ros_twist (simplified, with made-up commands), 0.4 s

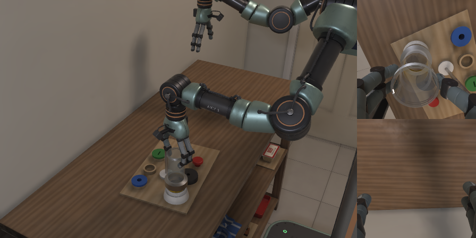R 615 -86 307, 0 0 -100, 0 100 0, 126, tips 0 -75 146, 12 74 147, -12 74 147. L 432 487 170, 0 0 -100, 94 -35 0, 47, tips 0 32 145, 12 -32 146, -12 -32 146. Base. Camera -33 1335 928, 40 -74 -54, -88 -47 0

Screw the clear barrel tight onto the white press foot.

right_twist: {linear: {x: 0.000, y: 0.000, z: 0.000}, angular: {x: 0.00, y: 0.00, z: 0.00}}
right_gripper: {position: 0.126}
right_thumb: {thumb_x: 0.000, thumb_y: 0.000, thumb_z: 0.000}
right_index: {index_x: 0.000, index_y: 0.000, index_z: 0.000}
right_middle: {middle_x: 0.000, middle_y: 0.000, middle_z: 0.000}
left_twist: {linear: {x: 0.002, y: -0.002, z: -0.045}, angular: {x: 0.00, y: 0.00, z: 0.00}}
left_gripper: {position: 0.032}
left_thumb: {thumb_x: 0.000, thumb_y: -0.005, thumb_z: -0.003}
left_index: {index_x: 0.000, index_y: 0.003, index_z: -0.002}
left_middle: {middle_x: 0.000, middle_y: 0.003, middle_z: -0.003}
cmd_vel: {linear: {x: 0.000, y: 0.000}, angular: {z: 0.000}}
